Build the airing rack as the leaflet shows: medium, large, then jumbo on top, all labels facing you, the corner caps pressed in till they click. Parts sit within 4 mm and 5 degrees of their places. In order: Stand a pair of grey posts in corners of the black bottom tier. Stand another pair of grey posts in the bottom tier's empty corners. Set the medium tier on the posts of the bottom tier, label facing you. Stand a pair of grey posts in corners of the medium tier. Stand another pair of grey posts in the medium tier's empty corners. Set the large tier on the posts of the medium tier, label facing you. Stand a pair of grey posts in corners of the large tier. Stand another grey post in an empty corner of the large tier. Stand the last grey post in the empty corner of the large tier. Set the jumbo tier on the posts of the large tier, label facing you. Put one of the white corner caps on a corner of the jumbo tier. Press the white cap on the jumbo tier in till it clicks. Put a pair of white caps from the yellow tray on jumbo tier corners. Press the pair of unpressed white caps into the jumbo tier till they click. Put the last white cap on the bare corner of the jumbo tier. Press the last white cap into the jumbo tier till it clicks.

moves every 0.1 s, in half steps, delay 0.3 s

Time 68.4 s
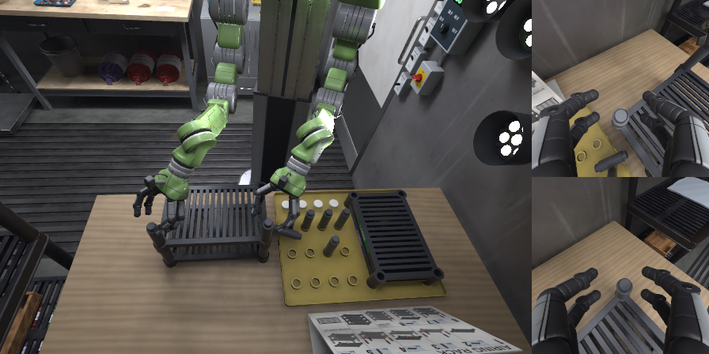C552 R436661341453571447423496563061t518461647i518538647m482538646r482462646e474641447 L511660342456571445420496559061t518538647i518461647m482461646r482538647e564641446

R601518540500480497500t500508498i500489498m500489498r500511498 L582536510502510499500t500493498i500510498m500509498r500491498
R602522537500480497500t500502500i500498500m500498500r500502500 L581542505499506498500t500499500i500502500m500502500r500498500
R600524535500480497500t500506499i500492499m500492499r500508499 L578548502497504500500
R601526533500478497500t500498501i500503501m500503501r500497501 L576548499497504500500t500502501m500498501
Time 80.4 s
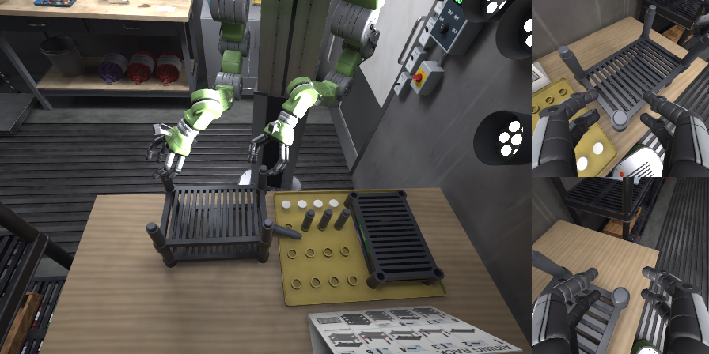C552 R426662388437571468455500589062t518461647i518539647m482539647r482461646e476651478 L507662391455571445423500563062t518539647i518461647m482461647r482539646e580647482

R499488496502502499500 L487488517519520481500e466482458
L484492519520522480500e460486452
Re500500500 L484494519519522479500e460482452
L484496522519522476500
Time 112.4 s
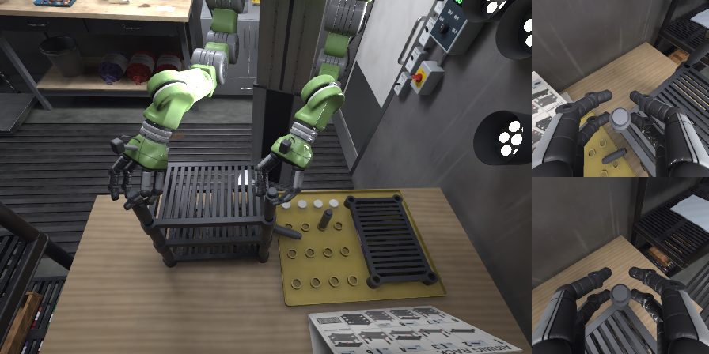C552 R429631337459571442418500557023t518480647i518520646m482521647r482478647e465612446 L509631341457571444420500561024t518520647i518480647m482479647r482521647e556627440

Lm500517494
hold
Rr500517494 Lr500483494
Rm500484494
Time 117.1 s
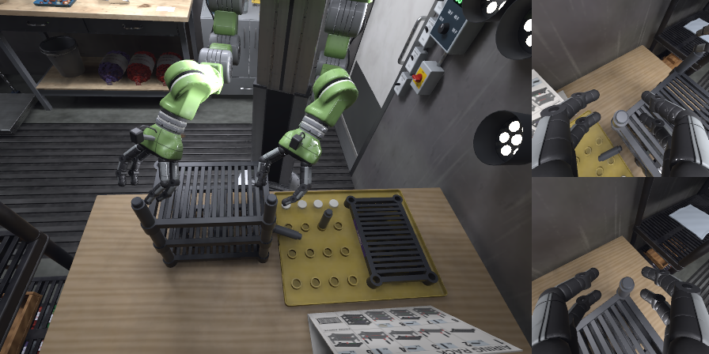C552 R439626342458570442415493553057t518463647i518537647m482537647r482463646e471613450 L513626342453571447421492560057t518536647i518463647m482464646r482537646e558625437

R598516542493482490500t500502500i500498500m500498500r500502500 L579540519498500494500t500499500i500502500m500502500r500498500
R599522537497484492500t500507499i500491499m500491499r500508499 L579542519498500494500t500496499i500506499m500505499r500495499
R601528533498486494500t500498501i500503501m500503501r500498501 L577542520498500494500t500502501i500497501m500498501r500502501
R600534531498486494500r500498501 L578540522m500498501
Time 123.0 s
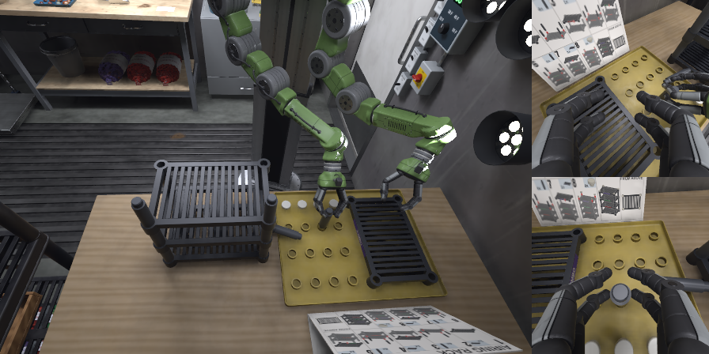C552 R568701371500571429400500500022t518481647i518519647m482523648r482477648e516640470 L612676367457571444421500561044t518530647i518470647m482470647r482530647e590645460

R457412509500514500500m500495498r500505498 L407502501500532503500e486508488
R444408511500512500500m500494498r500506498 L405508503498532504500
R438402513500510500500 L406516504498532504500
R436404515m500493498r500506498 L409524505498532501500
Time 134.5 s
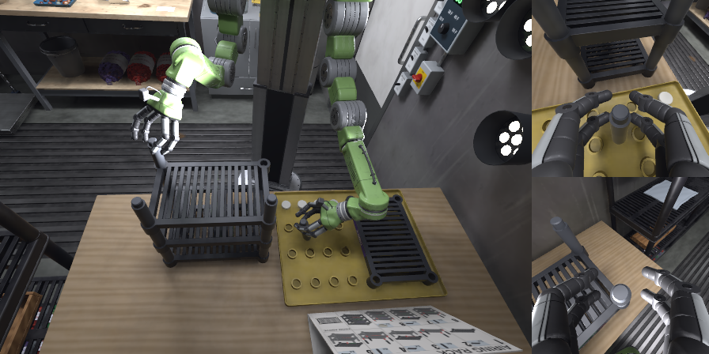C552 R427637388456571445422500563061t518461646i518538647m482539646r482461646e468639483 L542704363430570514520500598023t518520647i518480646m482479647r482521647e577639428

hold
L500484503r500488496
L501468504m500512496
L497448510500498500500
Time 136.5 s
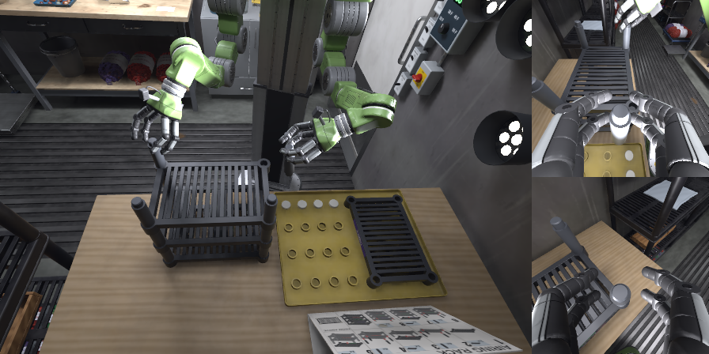C552 R427637388456571445422500563061t518461646i518538647m482539646r482461646e468639483 L520635386416554499499501600023t518520647i518480646m482479647r482521647e571627458

L476502518
L492506509501500504500
L498504504r500484495
hold
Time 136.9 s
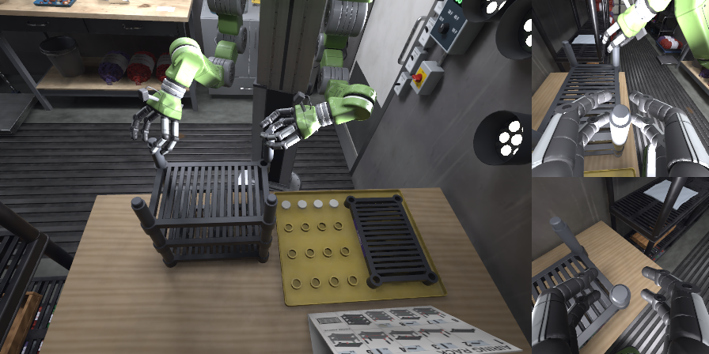C552 R427638388456571445422500563061t518461646i518538647m482539646r482461646e468639483 L508630393412547502502499600023t518520647i518480646m482479647r482521647e569630463

L501500502
Lr500484494
hold
hold
L498506501m500516495r500484494
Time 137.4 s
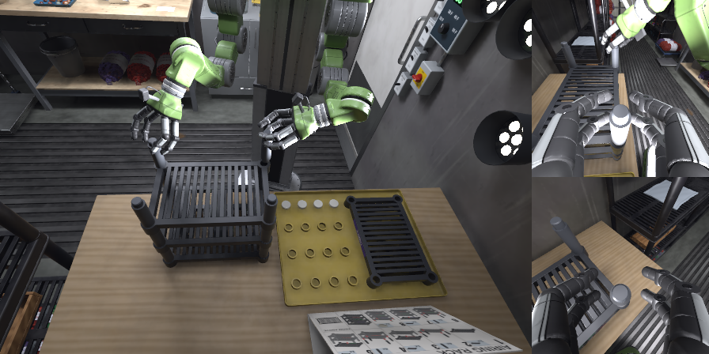C552 R427637388456571445422500563061t518461646i518538647m482539646r482461646e468639483 L507631394411546502502499600023t518520647i518480646m482479647r482521647e568631464

Re499498498 L494516499e498516497
Re499496498 L494522499r500483494e498522497
L498522501t500502500i500498500m500514495r500485495
L500520503r500486495
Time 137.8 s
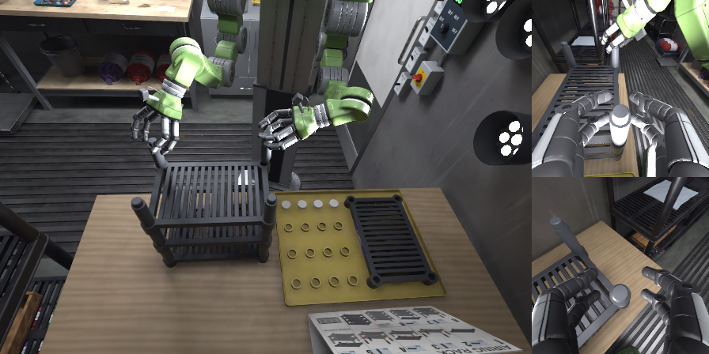C552 R427637388456571445422500563061t518461646i518538647m482539646r482461646e468639483 L507632394411546502502499600023t518520647i518480646m482479647r482521647e568632464

L500520503
L501512504
hold
L501500502m500513495r500487495
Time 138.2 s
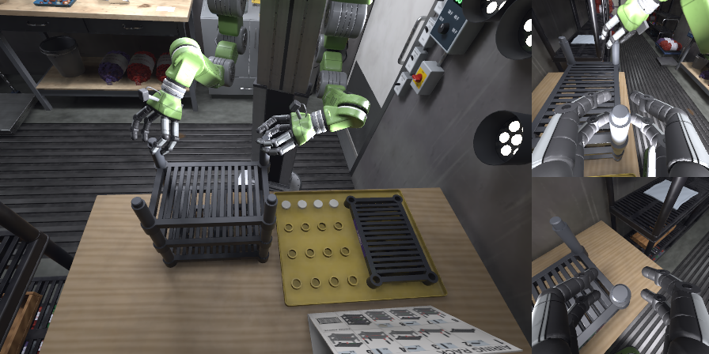C552 R427638388456571445422500563061t518461646i518538647m482539646r482461646e468638483 L506637393411546502502499600026t518521647i518479646m482479647r482521647e568635464

hold
Lt500502500i500497500m500511495r500489495
Lt500508500i500492500m500504496r500496496
Lt500513500i500487500m500496498r500503498
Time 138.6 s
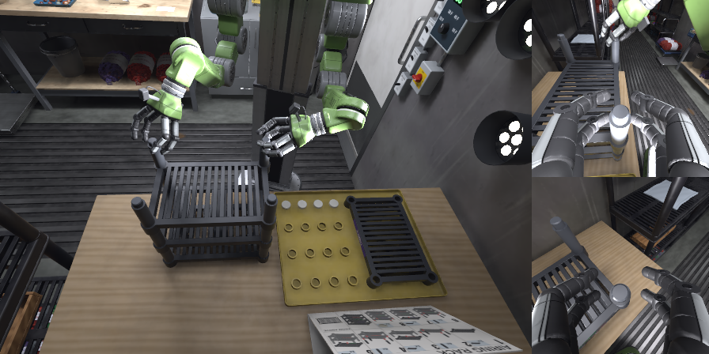C552 R427637388456571445422500563061t518461646i518538647m482539646r482461646e468638483 L506638393411546502502499600027t518522647i518478646m482479647r482521646e568636464

Lt500515500i500485500m500490499r500510499
Lm500487500r500513500
Li500494500m500487502r500513502
Lm500490502r500510502
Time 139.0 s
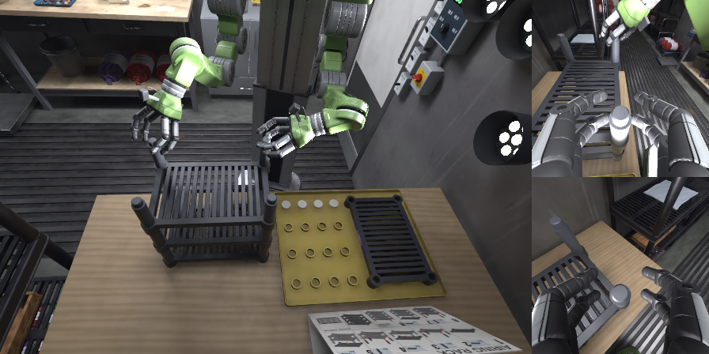C552 R427638388456571445422500563061t518461646i518538647m482539646r482461646e468638483 L506638393411546502502499600041t518529647i518472647m482478644r482522644e568636464

hold
hold
hold
R501488502 L500484503
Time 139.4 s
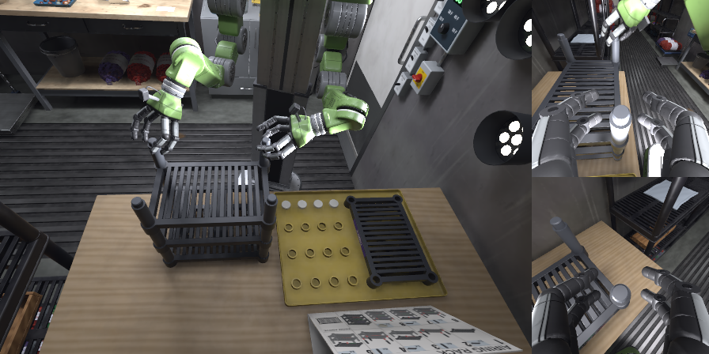C552 R427637388456571445422500563061t518461646i518538647m482539646r482461646e468638483 L506638393411546502502499600061t518539647i518461647m482464646r482536646e568636464

R501476502 L500468503
R500460503 L500452503
R501452504 L500448503
R498454504 L488456504499500496500
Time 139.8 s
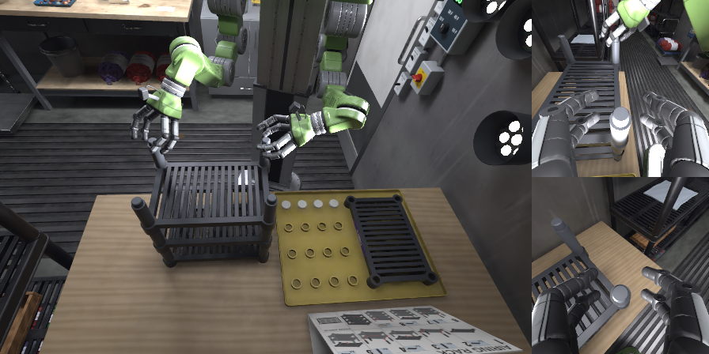C552 R427636388456571445422501563061t518461646i518538647m482539646r482461646e468638483 L506636393411546502502499600062t518539647i518461647m482461646r482538646e568635464

R494466505500502500500 L470472507497502490500
R475478513500504500500 L440484509499504481500
R457482522502506499500 L414486511499506471500
R436488532503508498500 L398488513498506467500
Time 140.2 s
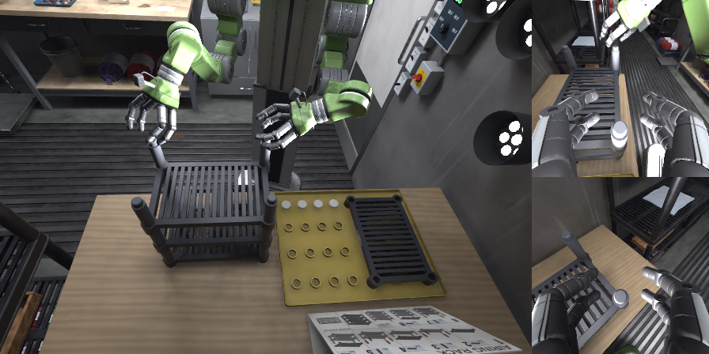C552 R426627388456571445422500563061t518461646i518538647m482539646r482461646e468633480 L504627393412548502502499600062t518539647i518461647m482461646r482539646e568631461

R424492536503510498500 L392490515497504465500
R426492534502510499500 L392494515497504465500
R436492532502508499500 L393496516496506464500
R455496526502506499500 L395496515496506464500
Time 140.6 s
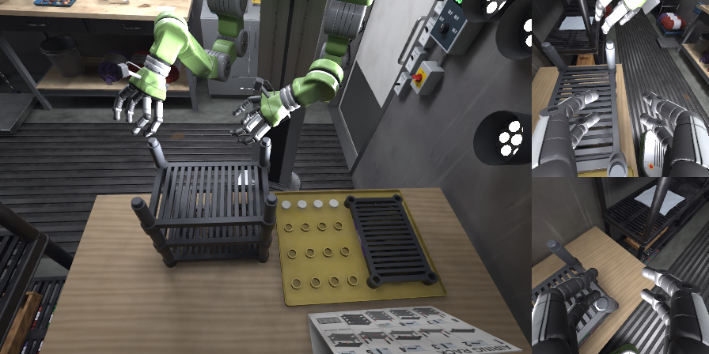C552 R416624392454572448426500567061t518461646i518538647m482539646r482461646e464631479 L486625395424565506507499600062t518539647i518461647m482461646r482539646e559625454

R469498518500504500500 L397496516495506466500
R485498511500504500500 L406498514495504469500
R496496505 L419498512494504472500
R502496503 L443498510496502481500
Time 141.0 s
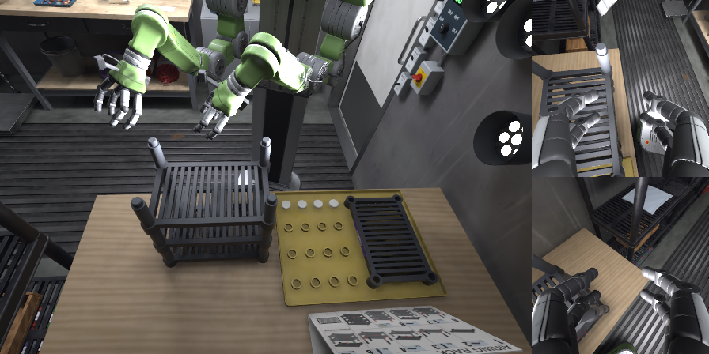C552 R403623398452573452429500571061t518461646i518538647m482539646r482461646e459629480 L463625398445583507511499599062t518539647i518461647m482461646r482539646e542613447

L466498508497502490500
L488500504
L501498502497500500500
hold
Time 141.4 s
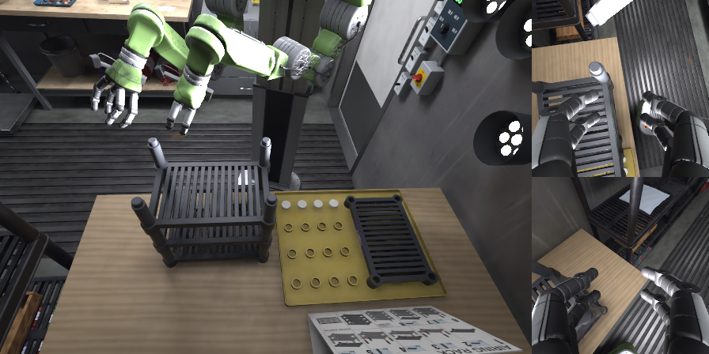C552 R401623399452573452430500572061t518461646i518538647m482539646r482461646e458629480 L448625400461592507514498599062t518539647i518461647m482461646r482539646e525601443

hold
hold
hold
R503498500
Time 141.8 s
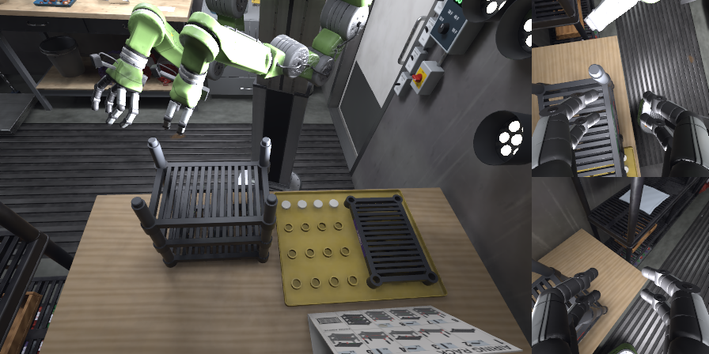C552 R402623399451573452430500572061t518461646i518538647m482539646r482461646e458629480 L447625400462592506514499599062t518539647i518461647m482461646r482539646e523599443

hold
R506498501 L506500501
hold
hold
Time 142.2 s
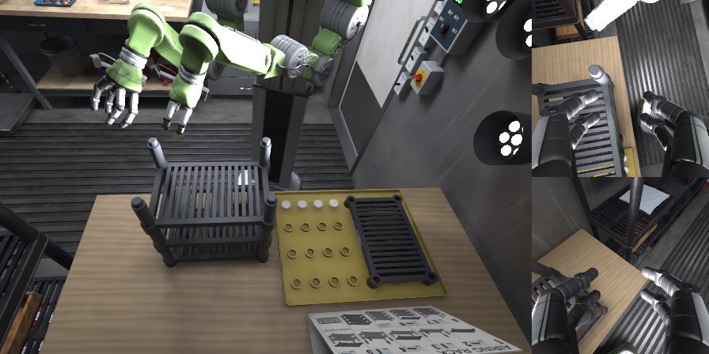C552 R401623399451573452430500572061t518461646i518538647m482539646r482461646e458629480 L446625400462592506514500599062t518539647i518461647m482461646r482539646e523600443

hold
B500501502
B502504509
B504508519
B506513530
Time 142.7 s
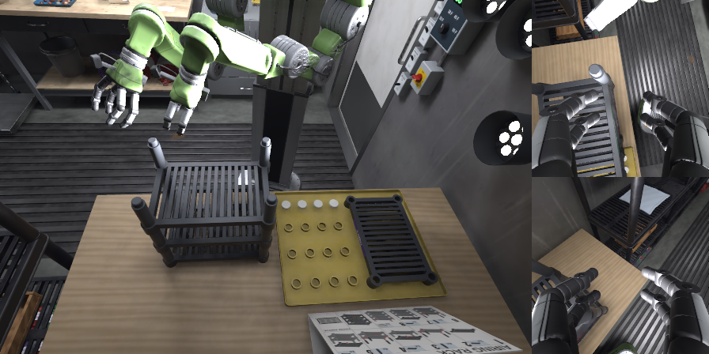C552 R402623399451573452430500572061t518461646i518538647m482539646r482461646e458629480 L447626400462592506514500599062t518539647i518461647m482461646r482539646e523600443

B508518540
B510522548
B511526556
B512529564
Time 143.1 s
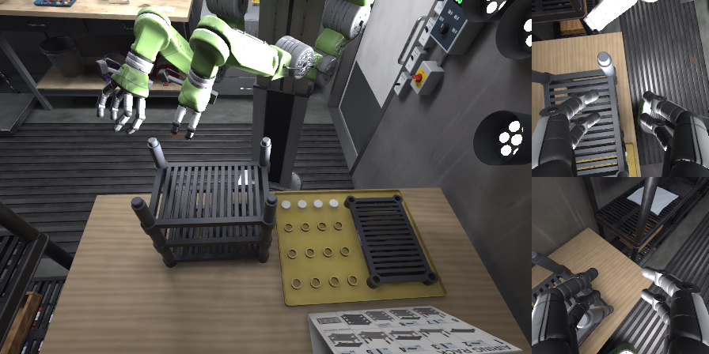C552 R410623391454573450427501568061t518461646i518538647m482539646r482461646e463629474 L455626394462593504509500600062t518539647i518461647m482461646r482539646e530600440

B512531570
B513533575
B514535578
B514536580
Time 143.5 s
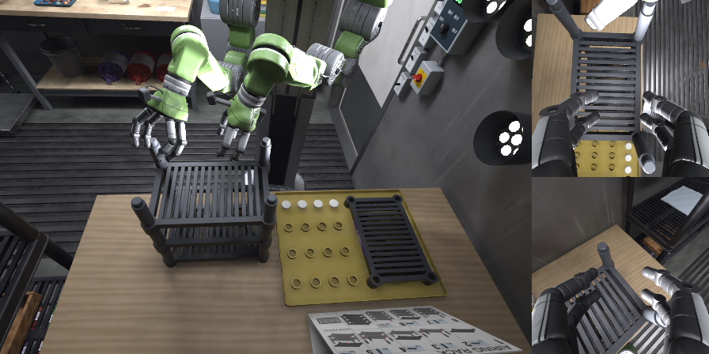C552 R442623365463573443416500555061t518461646i518538647m482539646r482461646e481629456 L486626375462592498492499600062t518539647i518461647m482461646r482539646e552600435

B514537581
B514537581
B514535579
B514534577
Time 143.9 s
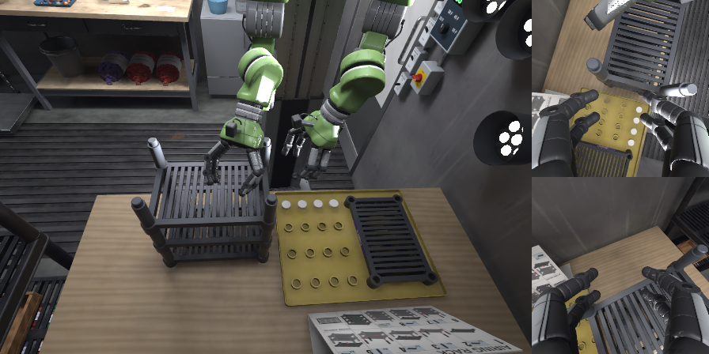C552 R492623340477573436406500535061t518461646i518538647m482539646r482461646e509629438 L532626361464592489470499595062t518539647i518461647m482461646r482539646e583600433

B513532571
B512529565
B510526559
B509523552
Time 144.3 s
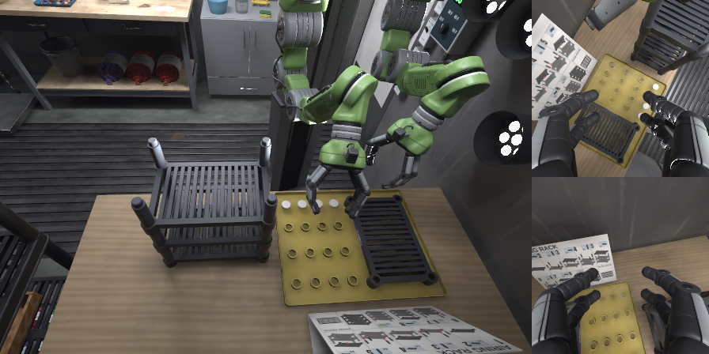C552 R549623327492573433401500511061t518461646i518538647m482539646r482461646e541629426 L583626356467592481448499586062t518539647i518461647m482461646r482539646e615600439

B508519543
B507515533
B505510523
B503505513
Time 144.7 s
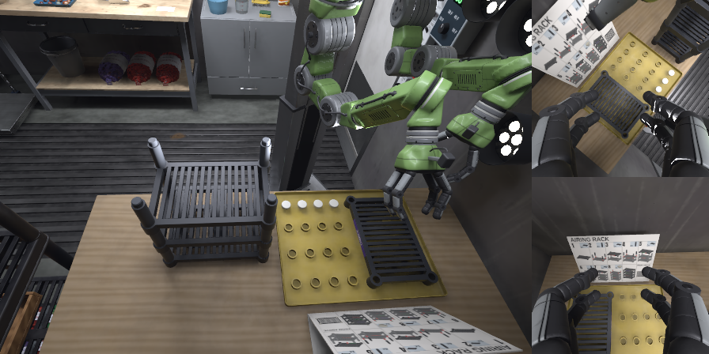C552 R593623327505573432400500493061t518461646i518538647m482539646r482461646e567629423 L621626362471592475434499575062t518539647i518461647m482461646r482539646e637600448

hold
hold
hold
hold
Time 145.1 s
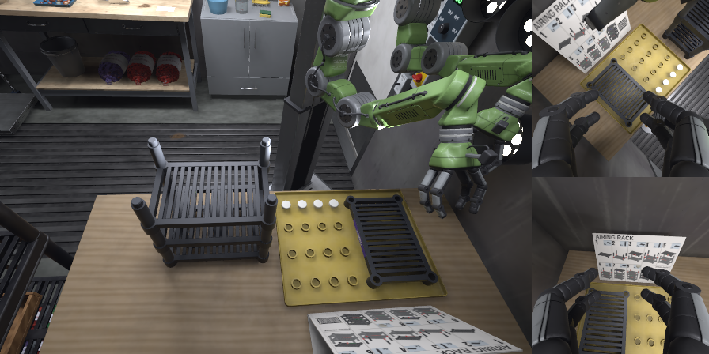C552 R612623329509573433401500486061t518461646i518538647m482539646r482461646e579629422 L637626366473592473428499570062t518539647i518461647m482461646r482539646e646600453

hold
hold
hold
hold
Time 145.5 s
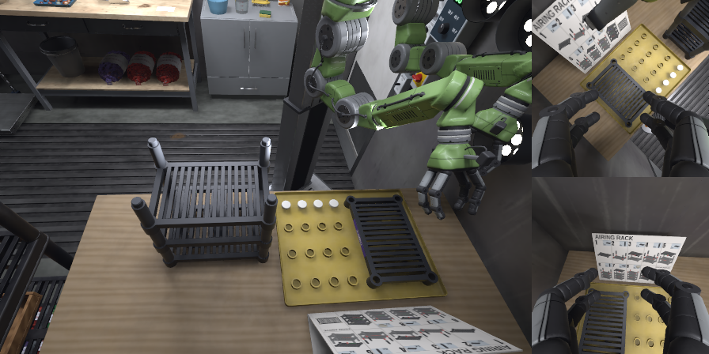C552 R610623328510573433401501486061t518461646i518538647m482539646r482461646e578629422 L635626365473592473428500570062t518539647i518461647m482461646r482539646e646600453

hold
R496512501500502500500 L503514510501500502500
R497532500502506499500 L509534518
R496562498508514497500 L515562531504500502500
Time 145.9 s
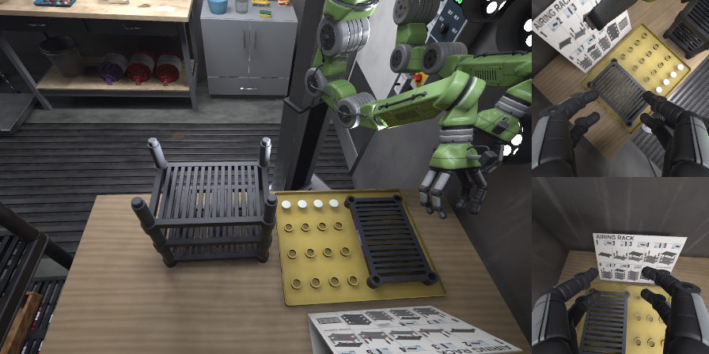C552 R611623329510573433401500486061t518461646i518538647m482539646r482461646e579629422 L637626366473592473428499570062t518539647i518461647m482461646r482539646e646600453

R496584498512522496500 L521582542509500498500
R495598496516528495500 L524596547511500492500
R495602494518530497500 L522600546512500486500
R491602492518530497500e504512495 L518600544516500481500e490554520
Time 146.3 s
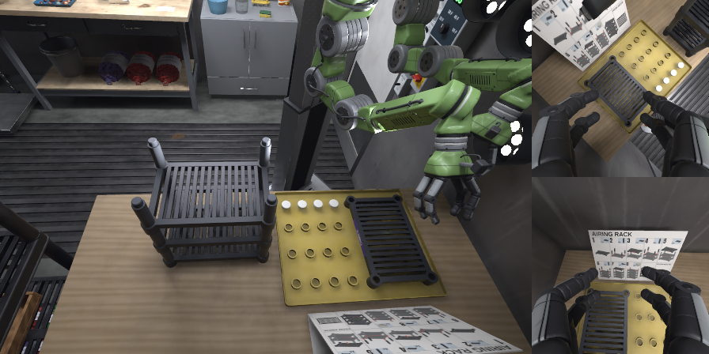C552 R610630328507575434400502491061t518461646i518538647m482539646r482461646e578632423 L638633369472593474428498570062t518539647i518461647m482461646r482539646e647605456

R490602490516530495500e500504497 L516600545518500477500e487552517
R492602489515530497500e501502494 L517600547518500477500e489550518
R493602488513530498500 L517600547517500480500
R495602489515530497500 L518598549516500481500
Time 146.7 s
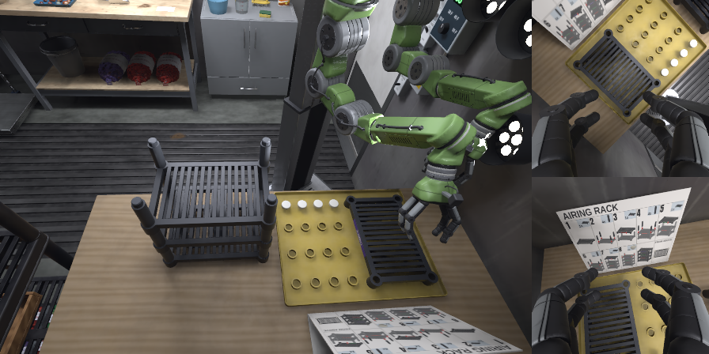C552 R608652326496583444401504513061t518461646i518538647m482539646r482461646e579636422 L643654378481597483428498569062t518539647i518461647m482461646r482539646e646617462

R493602488515530497500 L519600550515498484500
R493602488512528496500 L518600549515498484500
R492600486512528496500 L517598547515498484500
R492602486514528495500 L517600547515498484500
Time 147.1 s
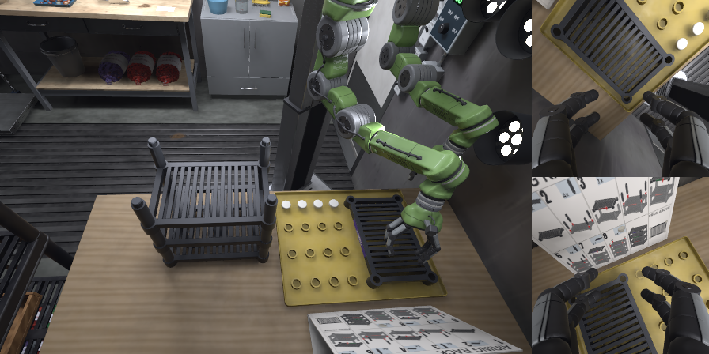C552 R606675323487589456407504535061t518461646i518538647m482539646r482461646e581638418 L647676388496600496428500569062t518539647i518461647m482461646r482539646e644627467

R493598488511528495500 L517598547515498487500
R494586492508524494500 L515588541512498489500
R495568494506518495500 L512572531508500491500
R498542497504512495500e505494479 L507548520505500494500e499524498
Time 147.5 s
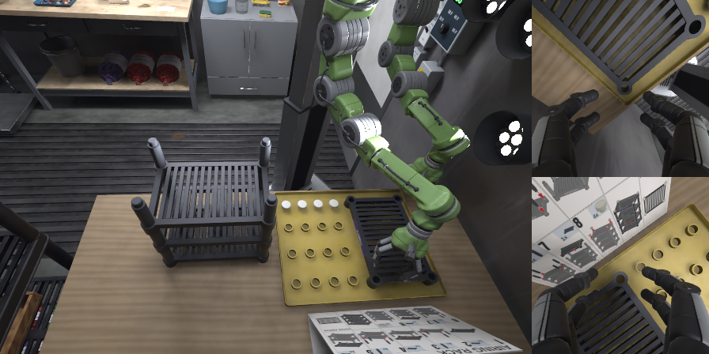C552 R604698320481593469417501555061t518461646i518538647m482539646r482461646e583640409 L651698398507599508427500568062t518539647i518461647m482461646r482539646e642636471

R498522501500506497500 L503524510
R500508503 L499510506
R500502503500500500500 L499504506
hold
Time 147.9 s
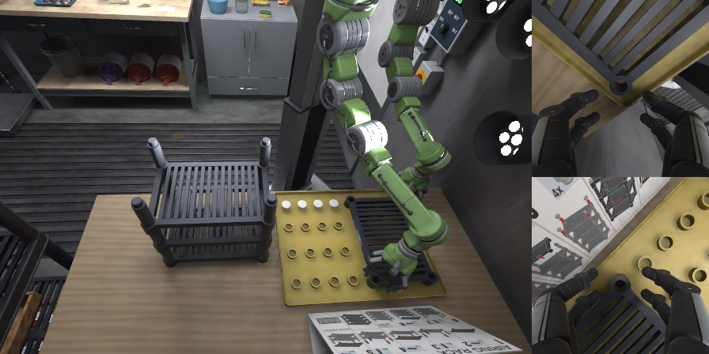C552 R603714318480595478426500567061t518461646i518538647m482539646r482461646e585639402 L654714405514598515426500568062t518539647i518461647m482461646r482539646e642642472

hold
hold
hold
hold
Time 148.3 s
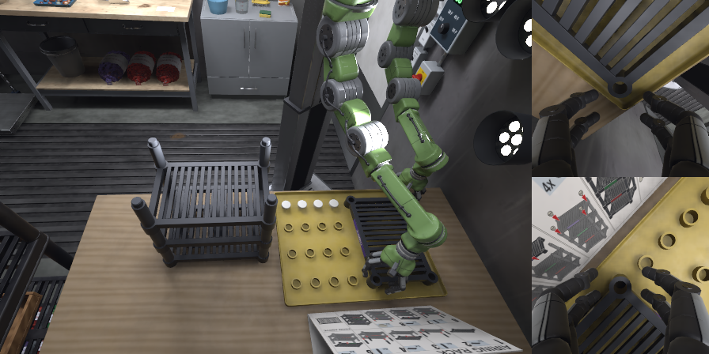C552 R603716318480596478426500568061t518461646i518538647m482539646r482461646e585639401 L654716405514598515426500567062t518539647i518461647m482461646r482539646e642643472

hold
hold
hold
R501496504 L502498503
R502496506
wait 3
R500512503e503486490 L500512503e501492492
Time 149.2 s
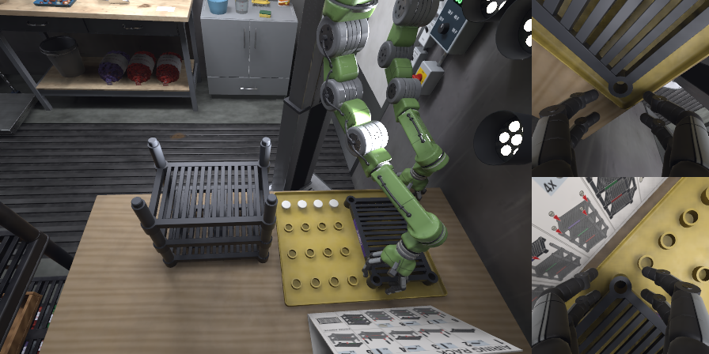C552 R603715318480596478426500568061t518461646i518538647m482539646r482461646e585639402 L654716405514598515426500567062t518539647i518461647m482461646r482539646e642643472

R500526503e505484489 L500528503e502498489
R501538502 L501540502500500500500
R501544504t500503500i500497500m500497500r500503500 L502546503t500497500i500503500m500503500r500497500
R501532502t500508500i500492500m500492500r500508500 L501534502t500491500i500508500m500508500r500492500
